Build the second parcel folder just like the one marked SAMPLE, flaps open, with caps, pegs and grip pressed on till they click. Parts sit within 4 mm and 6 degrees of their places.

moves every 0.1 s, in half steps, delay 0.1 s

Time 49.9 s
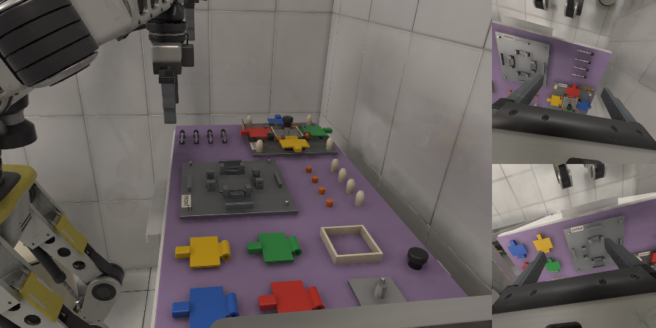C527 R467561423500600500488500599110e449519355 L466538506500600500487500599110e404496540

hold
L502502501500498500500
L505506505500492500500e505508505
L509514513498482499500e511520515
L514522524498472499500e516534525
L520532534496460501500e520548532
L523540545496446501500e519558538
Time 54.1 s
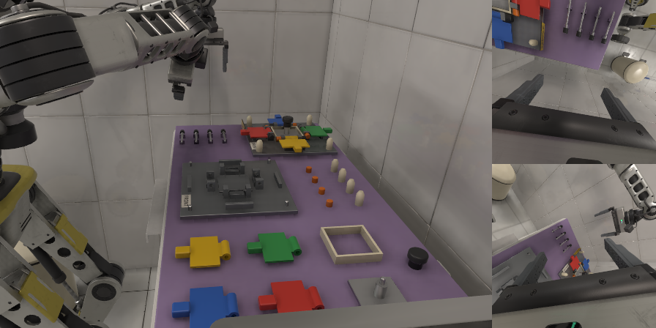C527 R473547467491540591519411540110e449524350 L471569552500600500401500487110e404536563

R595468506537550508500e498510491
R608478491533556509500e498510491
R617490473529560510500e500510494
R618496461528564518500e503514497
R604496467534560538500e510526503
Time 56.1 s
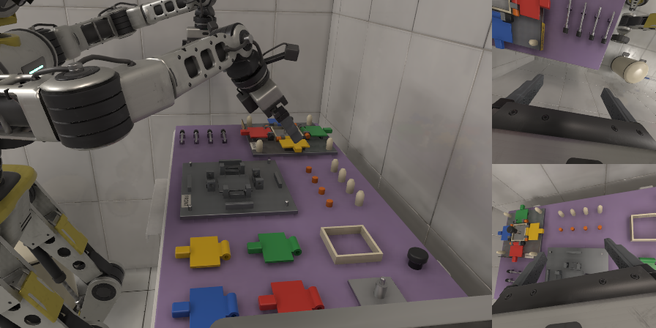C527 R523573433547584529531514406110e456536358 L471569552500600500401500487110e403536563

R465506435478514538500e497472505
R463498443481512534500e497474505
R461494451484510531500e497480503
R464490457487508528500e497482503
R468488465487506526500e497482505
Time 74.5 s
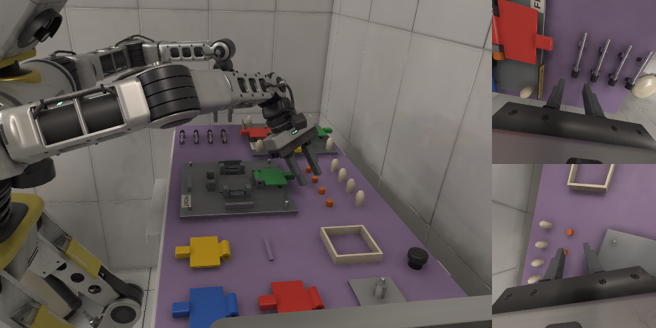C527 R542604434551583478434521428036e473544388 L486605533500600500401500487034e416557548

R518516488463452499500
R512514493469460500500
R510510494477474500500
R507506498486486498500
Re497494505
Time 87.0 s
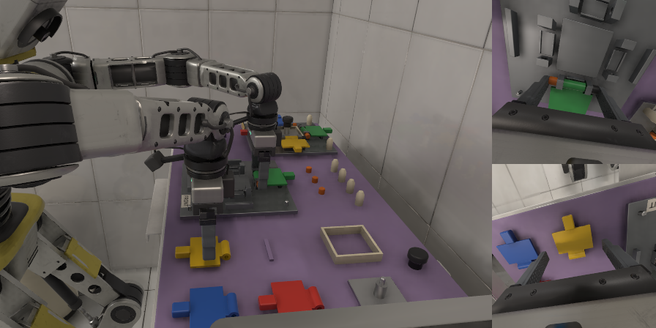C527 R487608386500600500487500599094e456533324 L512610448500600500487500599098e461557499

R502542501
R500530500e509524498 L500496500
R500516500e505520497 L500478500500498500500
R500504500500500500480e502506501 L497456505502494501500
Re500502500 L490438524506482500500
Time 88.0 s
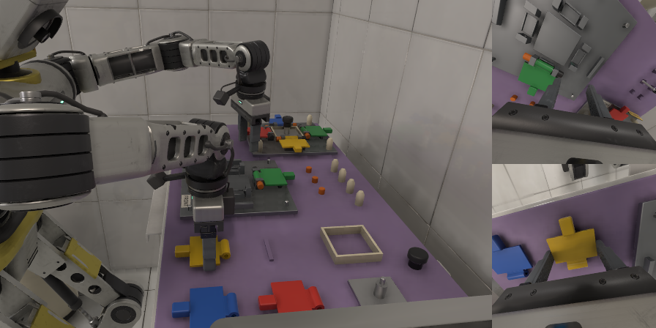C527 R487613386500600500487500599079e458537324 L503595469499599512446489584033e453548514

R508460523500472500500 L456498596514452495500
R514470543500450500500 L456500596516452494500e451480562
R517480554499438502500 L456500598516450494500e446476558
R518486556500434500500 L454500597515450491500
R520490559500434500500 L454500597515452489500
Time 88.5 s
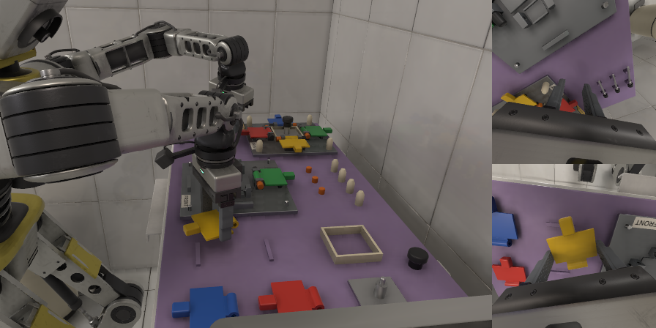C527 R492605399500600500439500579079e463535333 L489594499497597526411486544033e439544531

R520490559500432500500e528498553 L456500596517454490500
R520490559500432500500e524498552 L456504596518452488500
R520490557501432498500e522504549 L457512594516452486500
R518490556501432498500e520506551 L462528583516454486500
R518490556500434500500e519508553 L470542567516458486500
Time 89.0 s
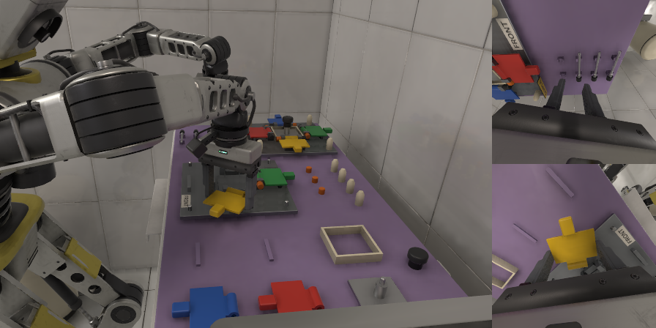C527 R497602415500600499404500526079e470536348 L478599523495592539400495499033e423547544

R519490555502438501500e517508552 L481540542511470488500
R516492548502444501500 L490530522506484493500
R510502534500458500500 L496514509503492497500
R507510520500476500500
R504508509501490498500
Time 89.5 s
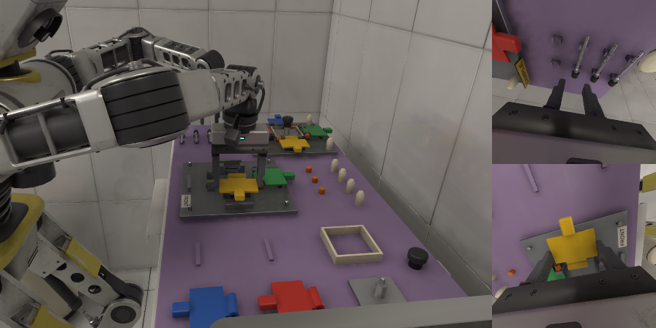C527 R500602425499600500401499488079e474538358 L475604528494591542401500486033e420550546

L501500498
R498500499500500500500
hold
R501502498 L499504502500500500493
R501512498 L500520508500502500500
R501522498 L499536512
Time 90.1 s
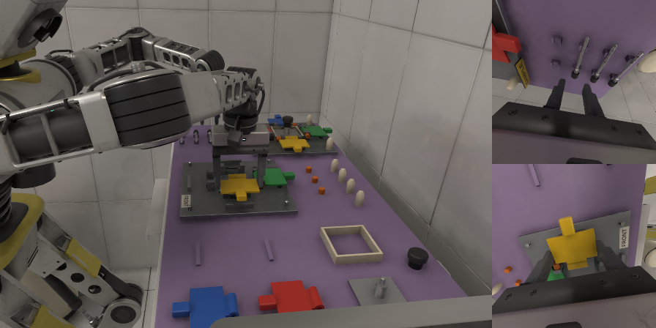C527 R500603425500600500401500487079e474539358 L476605528495591542401500487026e419551546

R500528500 L499536512
R500526500 L499526510
R498522499 L500512506
R498516499
R500508500
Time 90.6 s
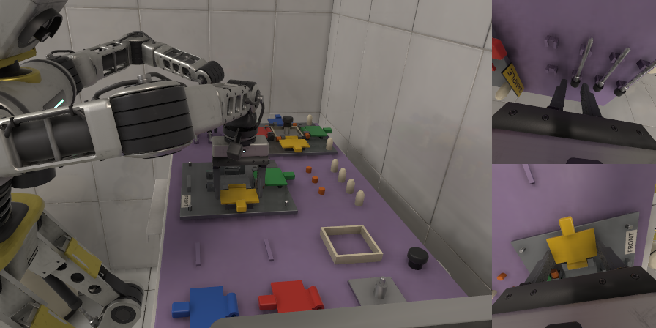C527 R500609425500600500401500487079e475542358 L475612531495591542401500487026e419553547

hold
hold
L500500500500500500483
hold
hold
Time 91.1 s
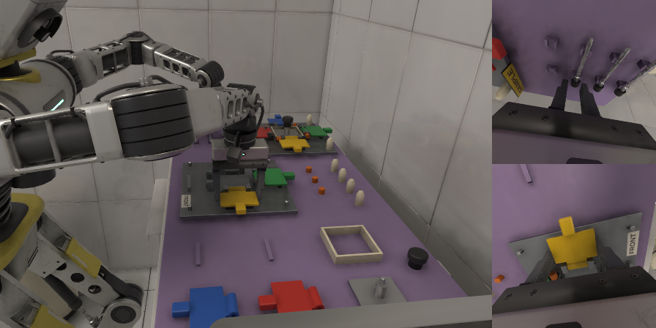C527 R500610425500600500401500487079e475543358 L475612531495591542401500487015e419553547

hold
hold
L500500500500502500490
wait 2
R500500500500500500513 L498478499
L502456494499502502500
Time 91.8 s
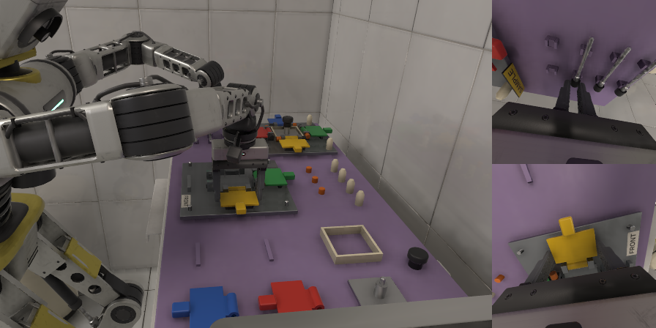C527 R500610425500600500401500487091e475543358 L475610531495591542401500488014e418553547

L518452472499514502500
R501496498 L535460445501528504500
R502480494 L547474423500538506500
R501462488502500501500e492478483 L554488413500542508500e566480455
R500462461510500501500e483482446 L554498411502544509500e569480448
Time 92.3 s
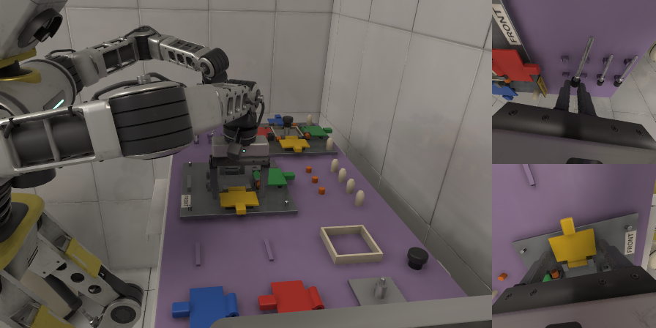C527 R500605424500600501401500487092e474540357 L485601515502591542401495515014e430547539

R499472432518500503460e476496409 L554500411502544507500
R499478417522500504460 L555500409502544507500
R499478415522500504460 L555500409504544507500
R500480413520500503460 L554500411507544506500
R502480414520500503460 L555500409507544506500
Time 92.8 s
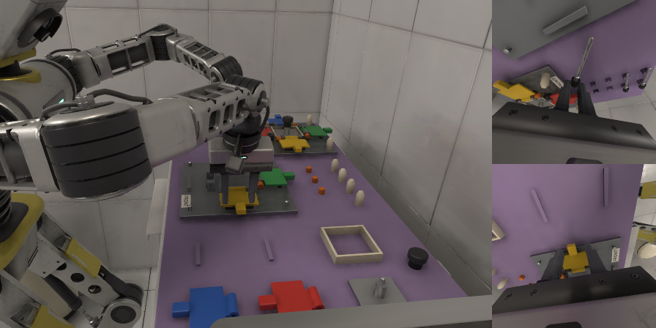C527 R500599402498598519401500487013e464543329 L500601490513589543417486554014e448545522

R500480419520500503500e446514424 L555500409507544506500
R500482428518500503500e452516440 L554500411509542506500
R499486448512500503500e465514460 L554500413511542507500
R500494467508500502500 L556500411511542507500
R502496486 L556500411511542507500
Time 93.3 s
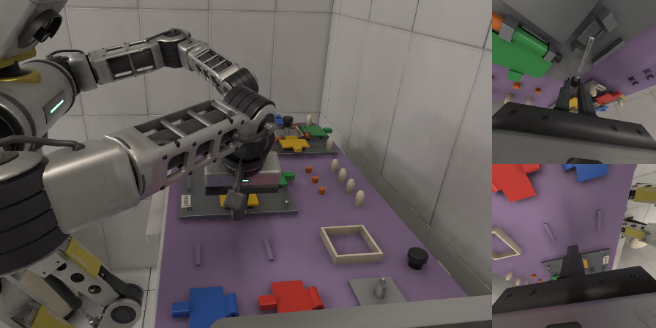C527 R500595385496594534401500487000e453547315 L515601465525587543446475581014e459545498

L554500411513542507500
L554500411514542508500
L554502413515542506500
L546510425513536505500
L536518441511528505500
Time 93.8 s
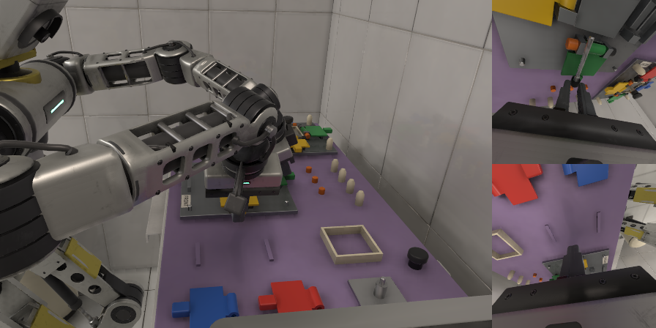C527 R500594384496594534401500487000e452547314 L530602441535583543482461590014e462550470

L521528466506516502500
L507534487502506499500
L496524499
L490510499
L492500500
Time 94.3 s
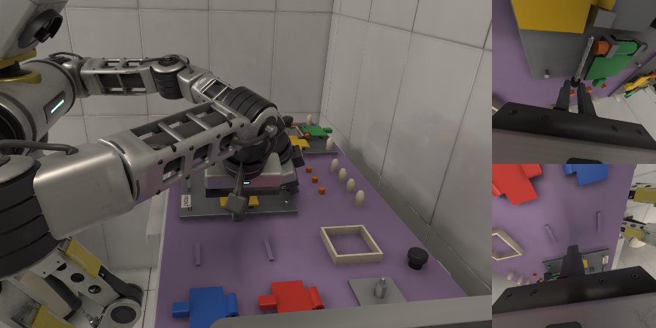C527 R500594385496594534401500487000e452547314 L531608436538582543489458590014e462554465

L496500501499500502500
hold
L500500500500500500500
hold
L492500498
L484500498
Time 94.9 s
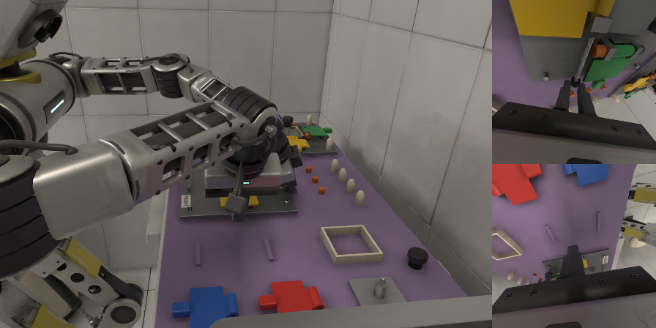C527 R500594384496594534401500487000e452547314 L530608436538582543489458590014e462553466

L482500497
L482500497
L484500498
L486500498
L492500500
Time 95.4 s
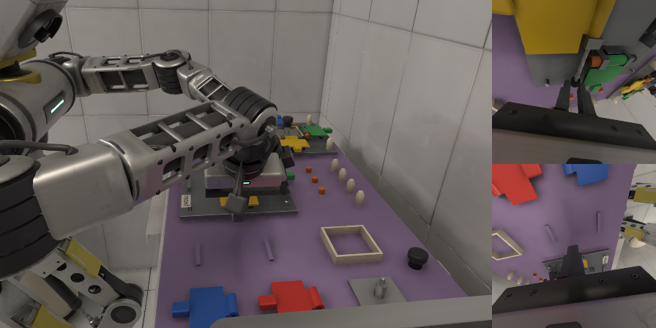C527 R500594385496594534401500487000e452547314 L525608435538582543489458590014e462552469

hold
hold
L484500498
L468500496500498500500
L466500497
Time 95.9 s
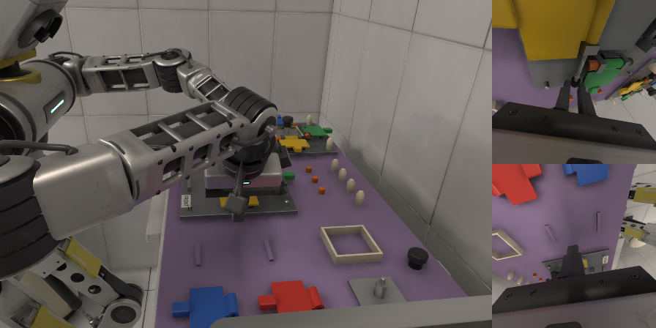C527 R500594384496594534401500487000e452547314 L523609435538582543489458590014e462551471

L472500497
L484500500
L494500498500500500510
L500500500500500500504
L501498498498500499500
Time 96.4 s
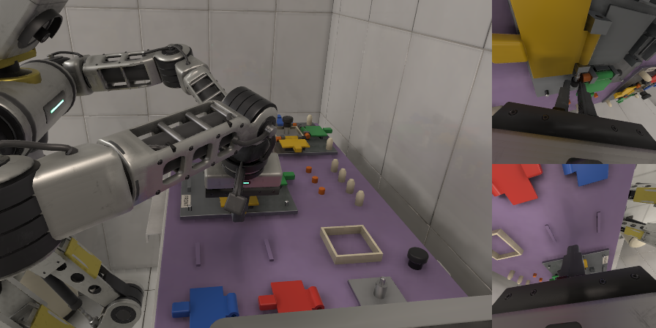C527 R500594385496594534401500487000e452547314 L518608435537582543488458590018e462550472

L498482491496496499500
L497466487491490496500
L508468494477476486500
L519482507462462478517
L525492515457454476500
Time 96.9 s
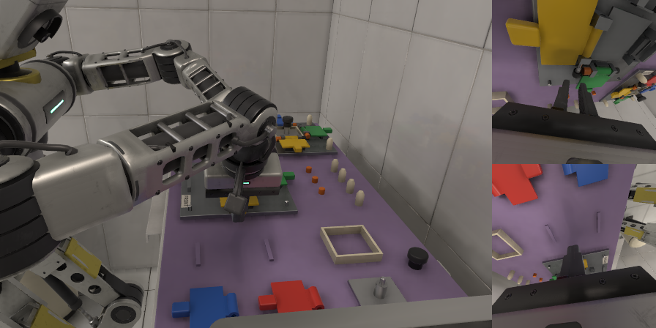C527 R500594384496594534401500487000e452547314 L519602434539585535469477592020e462547476

L526496513454452478500
L526496513454452480500
L525498515453452482500
L527500515452450485500
L528500513454450488500
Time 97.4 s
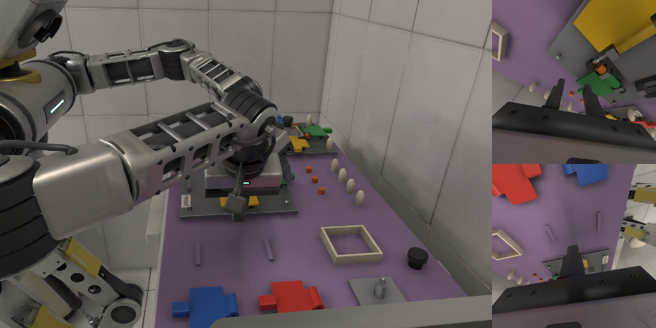C527 R500594385496594534401500487000e452547314 L526601437543589517433519572035e462550489

L528500513453450490500
L526502513451450491500
L525500515452450494500
L525500515451450498500
L526502513451450499500
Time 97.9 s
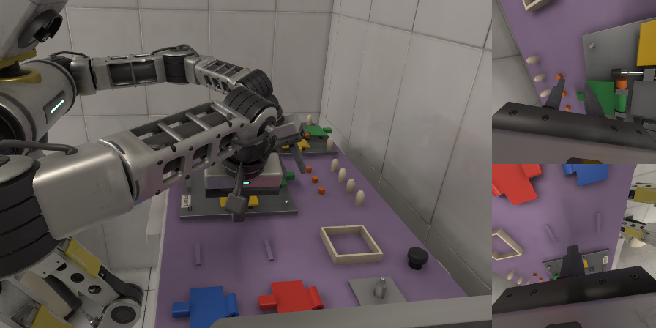C527 R500594385496594534401500487000e452547314 L533601441546589497413546517035e461556498

L526504513450452501500
L526506513450452503500
L524510512449452505500
L522514512450454510500
L520514511449456512500
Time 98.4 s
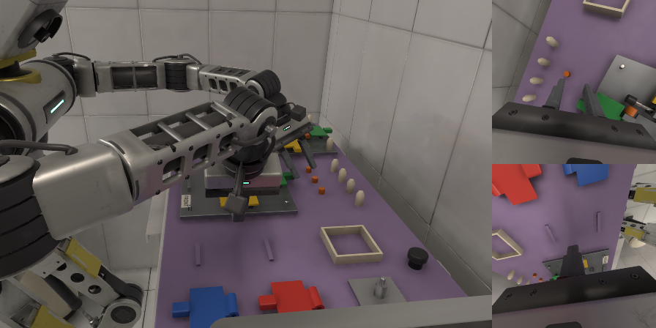C527 R500594384496594534401500487000e452547314 L540603444549584476418535455035e459564505

L518516509451458512500
L518516509456462511500
L513514505466472510500
L507508504480482507500
L503504503491492504500
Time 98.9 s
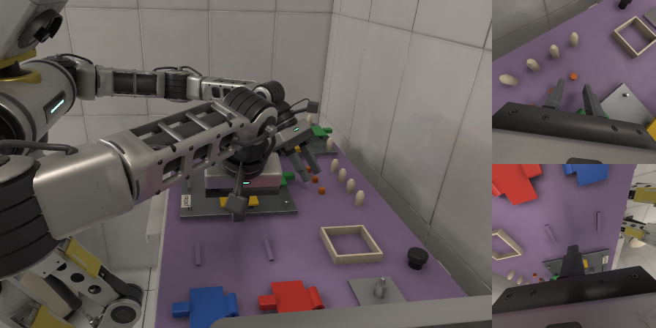C527 R500594385496594534401500487000e452547314 L545607447551577461439501421035e457572508

L500500500
hold
hold
L511516490500500500490
L522532481
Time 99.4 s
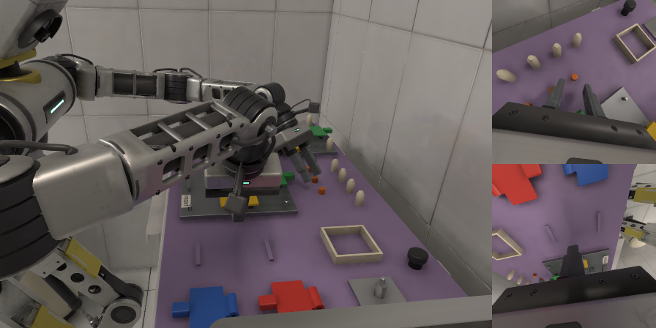C527 R500594385496594534401500487000e452547314 L546608446551576460439500421033e457572506

L520534480502502501500
L514522487
L508510494
L502504499501500498474
hold
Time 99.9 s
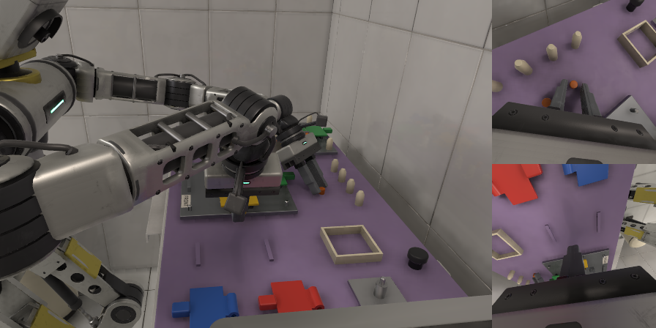C527 R500594385496594534401500487000e452547314 L549614443551577461438501421014e459574501

hold
hold
L500498500
L500478500
L498454499505504497500
L488438499518518486500
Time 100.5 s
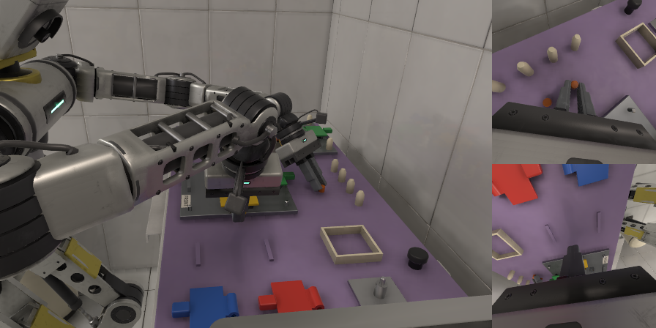C527 R500594385496594534401500487000e452547314 L549609443551577461438502422013e459572501

R499496502 L474436495531534477500
R506482516 L463444492538540473500
R514466533 L455456490543542470500
R524462558 L445472490545542470500
R533466581 L437484488544542474500
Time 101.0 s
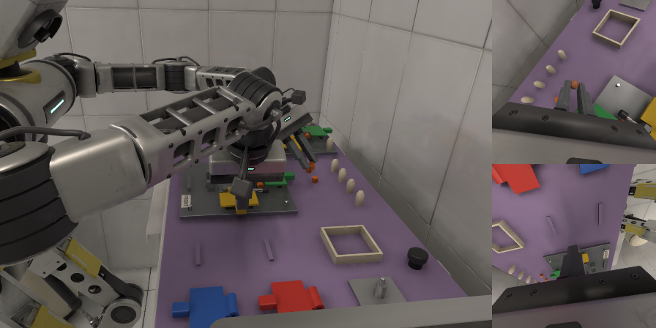C527 R504587394495594534401500487000e457544320 L536595440560575470421548463013e457563510

R538480593e553476580 L431494488546542475500
R541494597e548480585 L427498485546542475500
R541500597 L425498485547540477500
R539506597 L427500485549540480500
R538520591 L427500485549540480500
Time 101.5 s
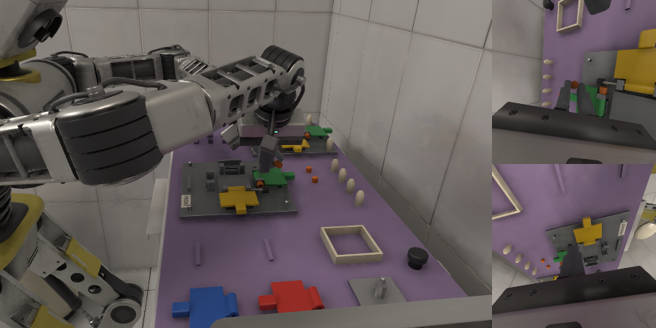C527 R515586421495594534401499487000e471540345 L516594437567572479432570521013e454556516

R536540584 L427500485551540480500
R527566563e521528563 L427500485553540481500
R518582540e514532541 L427500485553538481500
R511576521 L429506486552536483500
R507562512 L435516487554536485500
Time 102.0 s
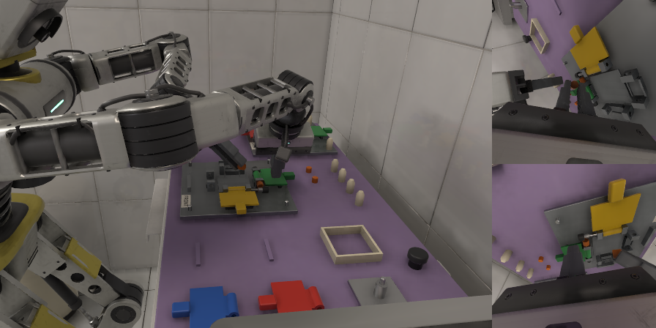C527 R521603434495594534401499487000e476548361 L497595433573567487459558570013e454547511

R503546505 L445528488553536487500
R502534501 L455540490549532486500
R501518498 L469544494538524489500
L481540495526516494500
L490534497515510498500
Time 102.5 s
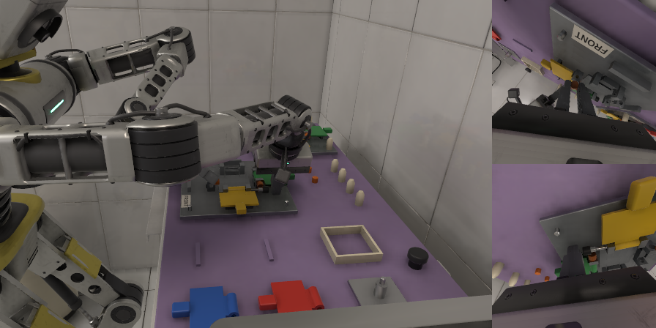C527 R521611434495594534401500487000e477553361 L486605431578562494486527595013e458544500

L494528498506504500500
L498516499
L500504500500500500500
hold
hold
R492500500
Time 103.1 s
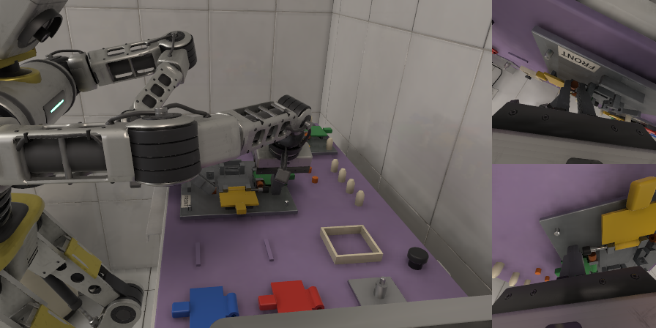C527 R521610434496594534401500487000e477553361 L486608431578562494488524596013e459546498

R482500497
R478500496
R480500499500498500500
R480498499
R478498498
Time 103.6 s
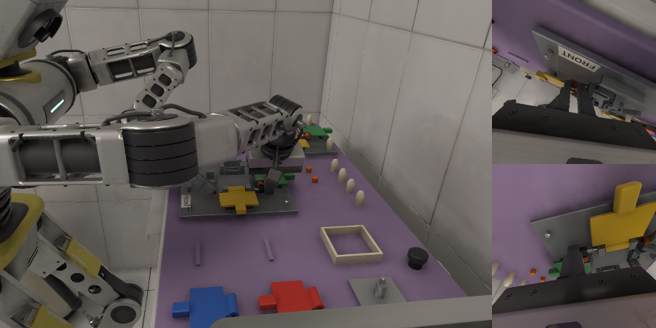C527 R515610434496594534401500487000e476552357 L486608431578562494488524596013e459546498

R482496497
R484498498e498490493
R492498498
hold
hold
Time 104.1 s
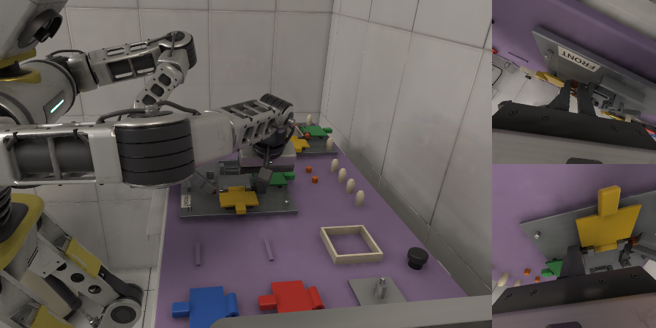C527 R513610433496594534401500487000e476550355 L486608431578562494488524596013e459546498

L506500502
L510502501
L510502501
L508500500
L508500502
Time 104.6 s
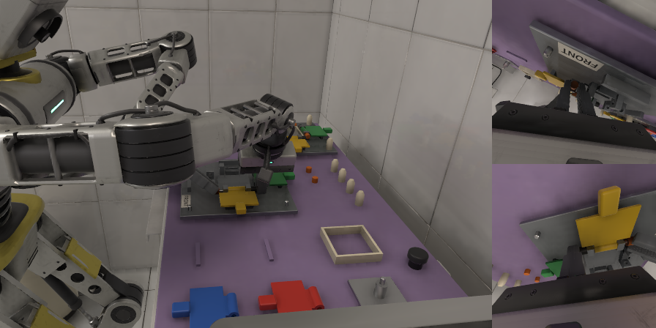C527 R513610433495594534401500487000e476550355 L488608431578562494488524596013e459546499

L506500502
L504500501
hold
hold
hold
L500500500500500500510
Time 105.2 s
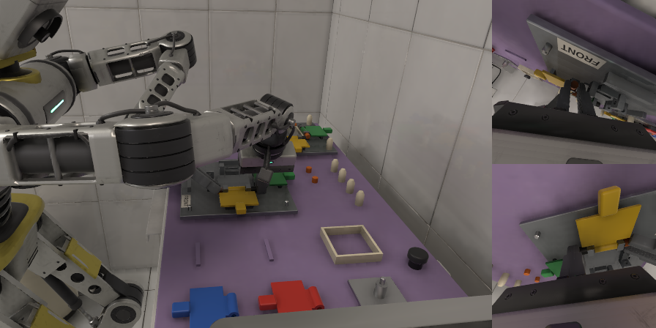C527 R513610433495594534401500487000e476550355 L489608431578562494488524596013e459546500

L500500500500500500505
hold
L500500500
L490492499
L475476502499500502500
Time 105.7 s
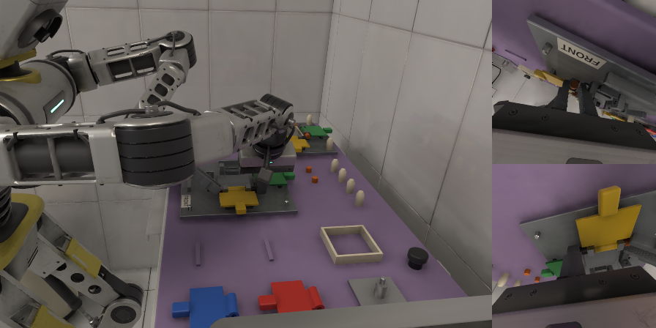C527 R513610433495594534401500487000e476550355 L488608431578562494488524596018e459545499

R500490500 L469452508495496505500
R502474501 L477428517489488512500
R487468501490500499500 L486412523483482518515
R464478497472500497500 L490406530478478521500
R448490495462500494540 L491418549477474523500e453466570
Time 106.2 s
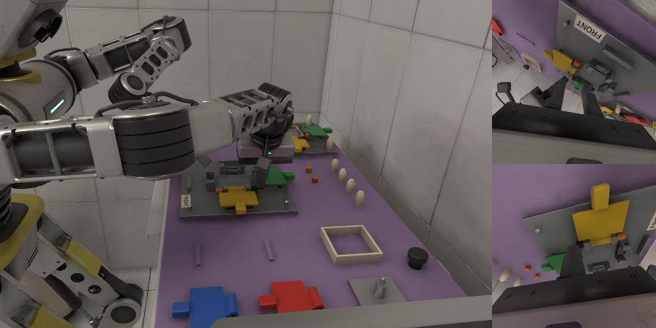C527 R509605433496597525401500487000e475545357 L482588436570571495473534590033e452536510

R448498493462500494540 L487442575477472525500
R458502493470500496540 L482466592479472525500
R472502497480500497540e495476526 L481488603481472524500
R485500496488500499540 L481498605482472520500
R494500498496500501532 L480502607484472521500
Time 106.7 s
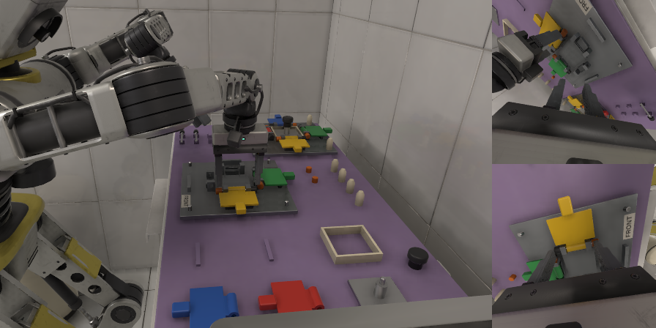C527 R499604432500600500401500487083e474537365 L478579462554584495443541571033e433538534

L480502608486472521500
R500500500500500500500 L480502607488470522500
L480502607488470522500
L480500607488470522500
L480500608490468522500
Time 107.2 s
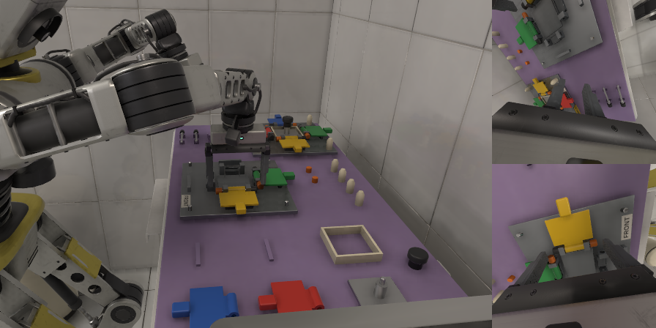C527 R499604432500600500401500487105e474537365 L472579491537593496418534546033e411548549

L480500608492468521500
L480504607494468521500
L479510604494466521500
L481530594496464524500
L486560577498462524500
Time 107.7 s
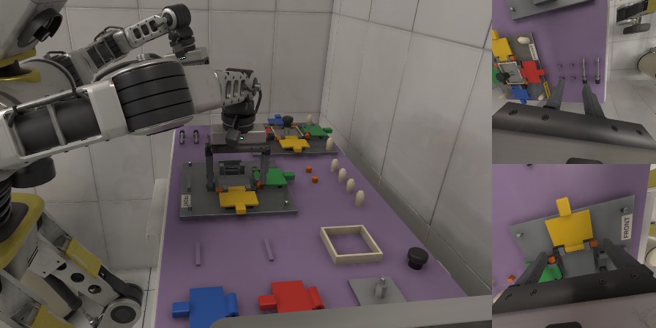C527 R499604432500600500401500487105e474537365 L466584522515599499402515512033e398554553

L490582555498464522500
L492590537499468518500
L494576523500476515500e501506498
L497552512501484511500e504500499
L500528506501490504500
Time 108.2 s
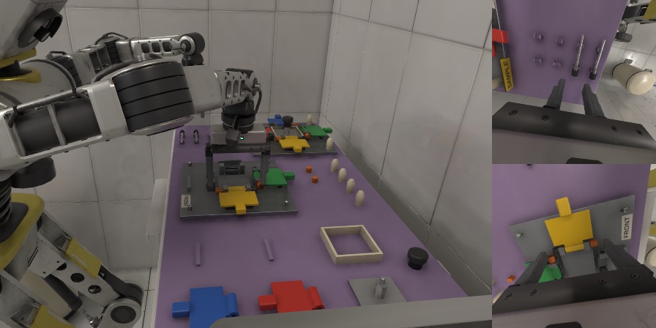C527 R499604432500600500401500487105e474537365 L465603530501600500401501489033e396557553

L499512502501496502500
hold
hold
hold
R500512500
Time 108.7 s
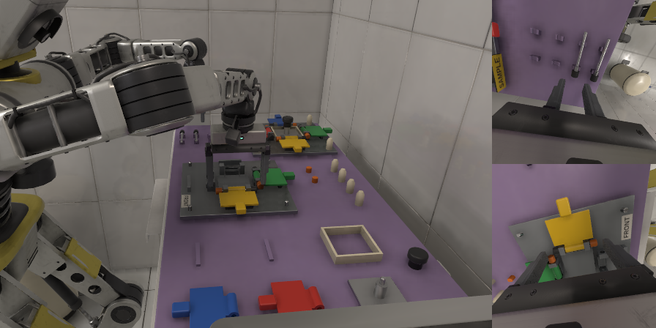C527 R499604432500600500401500487105e474537365 L464604530500600500401500487033e397557553

R500524500
R500526500
R499520502
R498512501
R500504500500500500467
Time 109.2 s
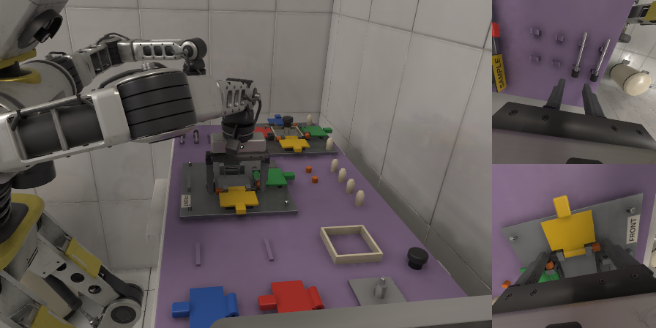C527 R499610432500600500401500487105e475540366 L464604530500600500401500487033e397557553

hold
R500502500
hold
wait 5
R500504500500500500511
hold
